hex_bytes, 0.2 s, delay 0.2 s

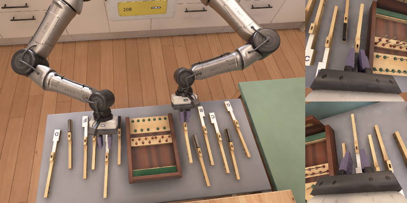R -156 801 236, 3 68 -73, -100 0 -4, 23. L 155 803 345, 7 68 -73, -100 0 -10, 12. Camera 871, 3 88 47, 100 -3 0

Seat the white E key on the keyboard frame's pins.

7F17F980B800800800C028B09ED81780D7FC7F3FFF
